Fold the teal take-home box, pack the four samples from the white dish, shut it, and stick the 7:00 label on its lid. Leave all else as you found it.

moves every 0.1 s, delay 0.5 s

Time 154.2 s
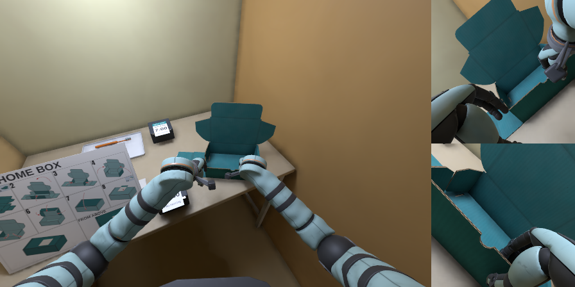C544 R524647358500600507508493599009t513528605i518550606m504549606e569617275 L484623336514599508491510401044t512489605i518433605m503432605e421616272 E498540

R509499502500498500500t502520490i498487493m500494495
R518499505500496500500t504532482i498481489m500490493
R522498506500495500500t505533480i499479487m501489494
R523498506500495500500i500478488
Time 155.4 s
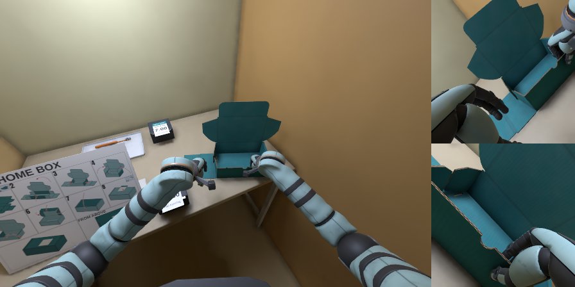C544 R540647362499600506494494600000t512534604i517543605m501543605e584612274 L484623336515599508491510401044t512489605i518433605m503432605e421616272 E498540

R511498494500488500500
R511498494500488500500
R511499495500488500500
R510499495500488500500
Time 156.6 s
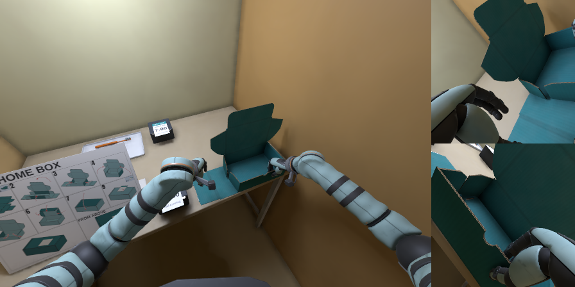C544 R557647356496600506445493583000t513534604i517543605m502542604e605599270 L484623336514599508491510401044t512489605i518433605m503432605e421616272 E498540

hold
hold
R498498499t502532482
R498498498
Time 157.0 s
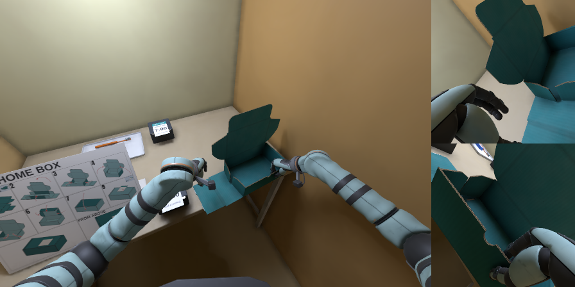C544 R559647356496600506438493578000t513534604i517544605m502542604e606598270 L484623336514599508491510401044t512489605i518433605m503432605e421616272 E498540

R498498498
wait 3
R500498500500496499500
R500498500500493499500t501532482
R501498500500493500500
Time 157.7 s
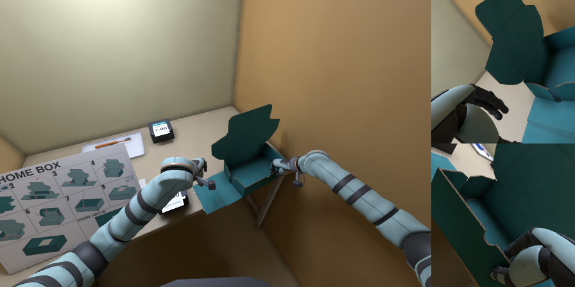C544 R559647356496600506438493578000t513534604i517543605m502542604e606598270 L484623336514599508491510401044t512489605i518433605m503432605e421616272 E498540

R501498500500493500500
R500498500500492500500
R500498500500493500500
R500497500500496500500
hold
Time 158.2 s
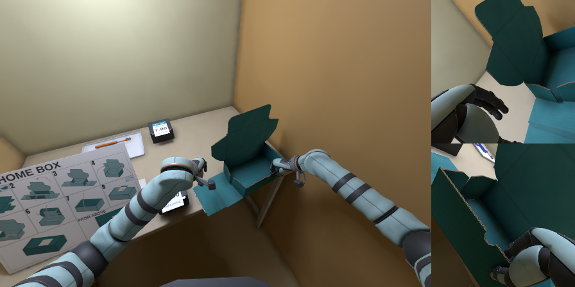C544 R559647356496600505433493574000t513534604i517543605m502542604e606597271 L484623336514599508491510401044t512489605i518433605m503432605e421616272 E498540

hold
hold
Rt499518492i499487494m502495497 L504509484501494498500t500505500i500494500m500494500
Rt501500500i500499500m500499500 L508519469502488496500t500511500i500488500m500489500
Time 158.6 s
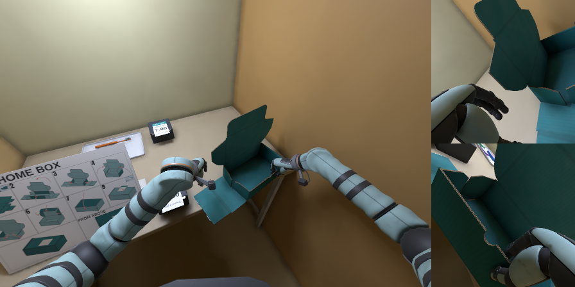C544 R559647356495600505426493567000t513534604i517543605m502542604e605597272 L484623336514599508491510401044t512489605i518433605m503432605e421616272 E498540

Rt500499500i500501500m500501500 L509522464502486495500t500516500i500484500m500484500
R500495498t500499500i500502500m499502500 L510522464502486495500t501514499i500489500m500486499
R499482499t499499499i500502499m499502499 L510523464502486495500i500493500m500491500e508514465
R497468501t500498499i500503499m499503499 L509523465502486495500i500497500e507511466
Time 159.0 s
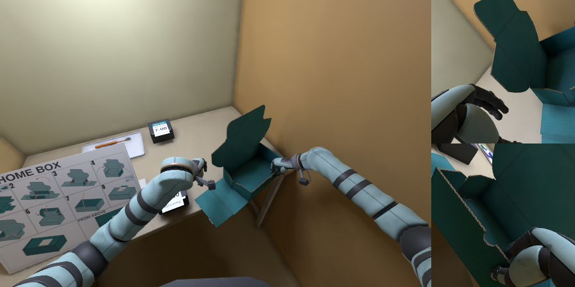C544 R559647356495600504426493566000t513533604i517543605m502542604e605597272 L485624333515598509495510401046t512490605i518432605m503431605e422618269 E498540

R490470509499502499500t500492499i500509499m500509500 L510523465502486495500i500498500e509510465
R481479519498504498500t500489500i500512500m500513501 L510522465502487496500e511508466
R473489528498505497500t500492500i500509500m502511501 L509523465502487496500e511506466
R471500532498506497500 L508523467502486495500e510504467
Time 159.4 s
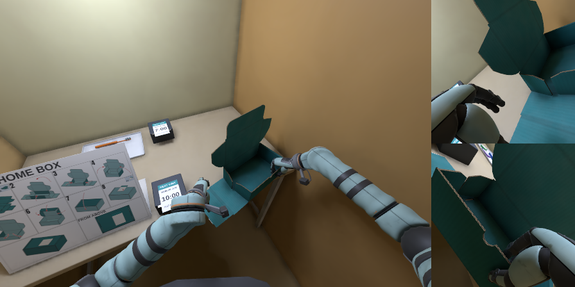C544 R559643357495600505426493566002t513531605i517546606m501544604e606595273 L490635319520597517517513402079t513506604i518415605m503414605e426626253 E498540

R475514526498505498500t500499500 L504525475501489496500e505502476
R482527517499504498500m501500500 L500527484501492498500e500500486
R491537509 L496528493500495499500e495500494
R497541502 L493526499500497500500e493500500
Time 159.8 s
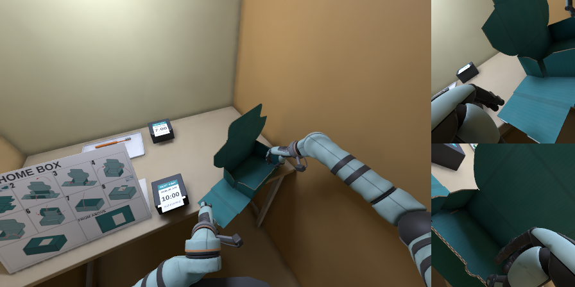C543 R552635365498600502429497570022t513522604i518556605m501556605e601591283 L495645304522594524538515409080t513507604i518414605m503413606e431630237 E498540

R499535499 L494515500500498500500
R500526498
R500520498 L499499499
R499515499
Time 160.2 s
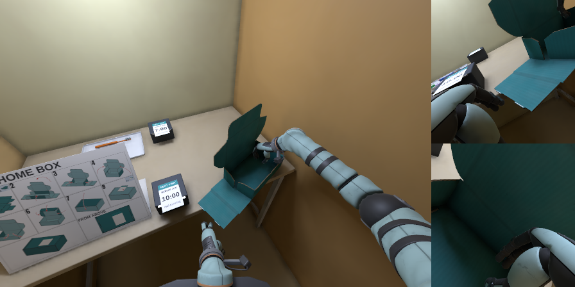C544 R545646373500600500433500574024t513520604i518558605m503558605e589594290 L496658296523593529551514415080t513508604i518414605m503413606e431630229 E498540

R500515498t500504500i500499500
Rt501511498i500495499m500497499
Rt502518496i500490498m501495499
Rt503522494i500488497m501494498
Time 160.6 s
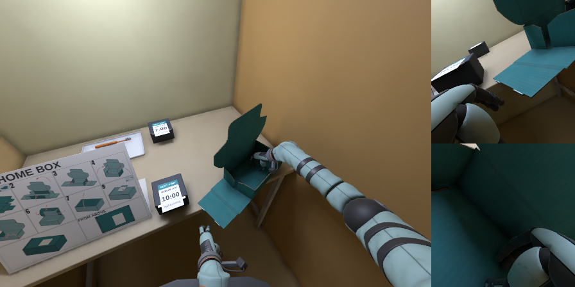C543 R545657374500600500433500574025t513519604i517557605m503557605e584598290 L494662297522593530553514416080t513508604i518414605m503413606e430630230 E498540

Rt502521495
Rt500498502i501508503m500505502
Rt500490504m499507503 L499500505
Rt500486505i501514504m499509504 L499500506
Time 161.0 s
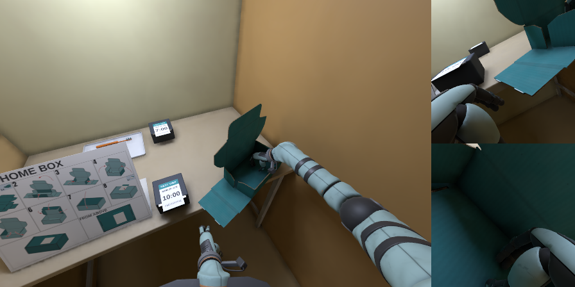C543 R545657375501600500433500574022t512520603i517555604m503555604e583598292 L494662297522593530552514416080t513508604i518414605m503413606e430630231 E498540

Rt500485504i501515503m499509503 L499500505
Rt500484504i500516503m500509503
Rt501483503i500515502
Rt501482503i500514502m500507502
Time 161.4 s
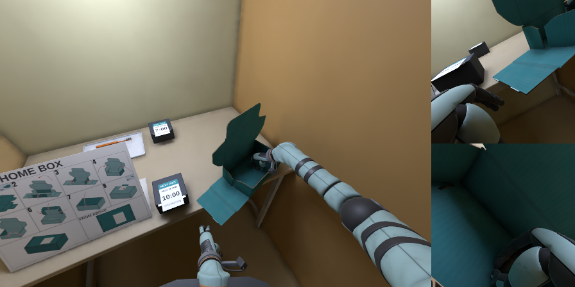C543 R545658375500600501433500574007t513530602i517547603m504552603e583598292 L494662298522593530552514416080t513508604i518414605m503413606e430630231 E498540

Rt501481503m500507502
R502514498t501479503i500512502 L504504503500498500500
R502513498t501478502 L512514504500493500500
Rt501477502 L517517505499491500500
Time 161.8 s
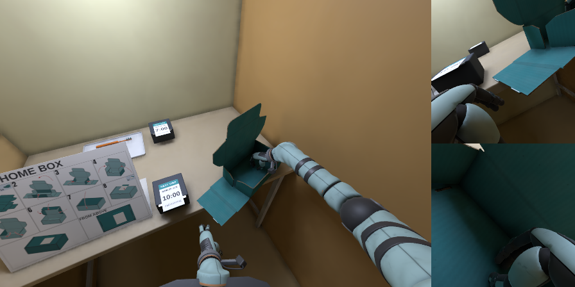C543 R545657375500600501433499574015t512528603i518555604m503557605e583598292 L494662298522593530552514416080t513508604i518414605m503413606e431630232 E498540

R503512497 L519513508499493500500
Rt501481501i501507501m499503501 L516503510500496500500
Ri501505501m499501501 L511489510e511498511
R502512498i501503501 L506476509500502500500e500499515
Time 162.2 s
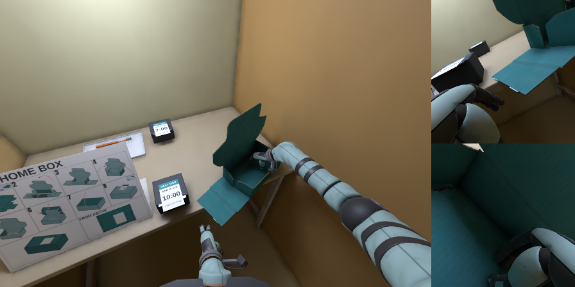C543 R545657375500600501433499574022t512525604i517560605m504560605e583598292 L497665299521593531557514419080t513508604i518414605m503413606e435631231 E498540

Rt500488501i501502501m500499501 L503467507500507500500e493500514
Rt500492501i501502501 L503462508500510500500e493500512
Rt500496500i501501500m500499500 L505460512499510500500e498498513
Rt499499500 L507462516499510500500i500498499e502497517
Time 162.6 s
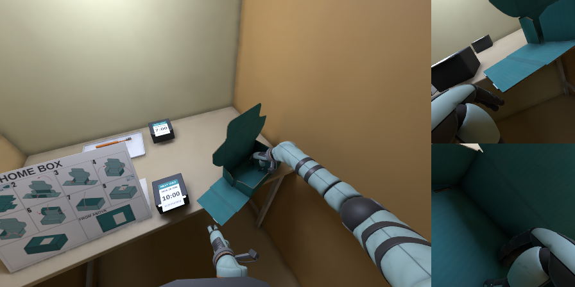C543 R544657375500600501433499574033t513516605i518563606m503561606e583598292 L503666302518593532562514423080t513508604i518414605m503413606e444630234 E498540

Rt499503500i500500499m500498500 L509465521500512500500
Rt499505500i500499500 L513470525501512501500i500497499
Rt499507500i500498500m500497500 L518475529502511501500i501495498e505490538
Rt499510500i500497500 L520481532502511501500e501486546
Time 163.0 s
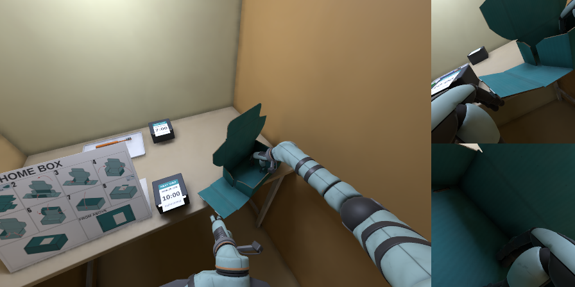C543 R544657375500600501433499574039t513509606i518562607m503560606e583598292 L505651305522593529552514416080t513508604i518415606m503413606e442630240 E498540

Rt499512499i500496500m500496500 L520485534502511501500i501495498e501484543
Rt499514498i500495499 L518490535501513503500e500482540
Rt499516498i500494499m500497499 L516496535499516505500e497479540
Rt499517497i500493498 L513501534499517507500e496477538
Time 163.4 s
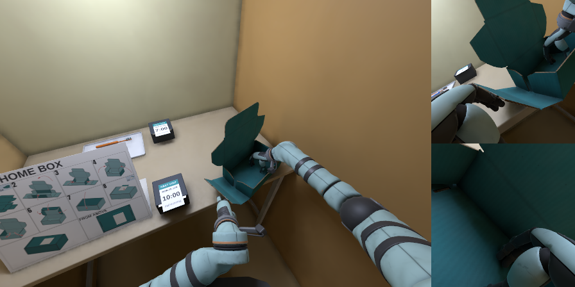C543 R544657375500600501433500574039t513509606i518562606m503560606e583598292 L510637315526593526537516408080t513508604i517415606m503413606e444627253 E498540

Rt500515498i500493499 L512504531499517510500i501495497e498477534
Rt500514498m500501500 L511508527499518512500i501494497e499476532
L509513525498521512500i502493497
L504516522497523513500i502493496
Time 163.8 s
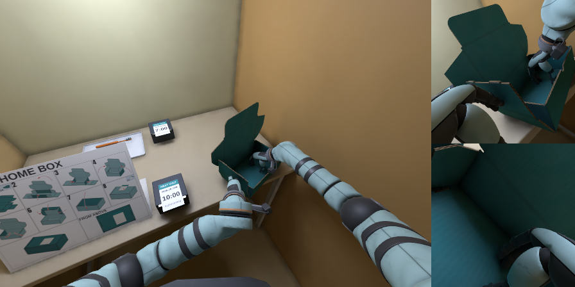C543 R544657375500600501433500574032t513514605i518561606m503557606e583598292 L518633330526594522517518403080t513508604i517415606m503413606e444619271 E498540

Ri499495499m500501500 L499519519497523514500i501497498
Rt501504499m500502500 L497520514497521516500i499501500
Rt501502500i499496500 L495518509499519519500i499502501m501499499
R503511497499500499500t501500500 L494514507501516522500
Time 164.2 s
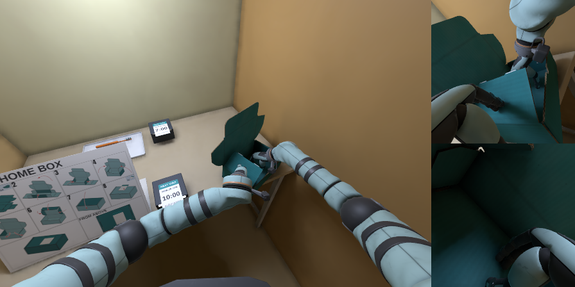C543 R545657375500600501433499574020t512524604i518558605m503556605e583598292 L523636341515598514486516402080t513508604i518414605m503414606e444608286 E498540

Rt501499501i500497500m501502501 L493511507503513523500i500502501m501501500
R503511497t502497501 L492509508505512524500
Rt502496501i500498500m500501501 L491508508506512524500m500502501e517487505
Rt502495501 L493505507505508519500i500504501
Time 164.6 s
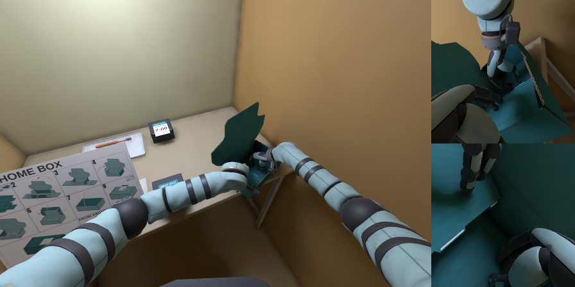C543 R544657375499600501433499574016t512528603i518557605m503557605e583599291 L521644347493599510453506412080t513508604i518412604m503412605e445599293 E498540

Rt502493502 L497501504502503509500m499500500
Rt502492502i499499501
Rt502491502 Li499504502
Rt502490502
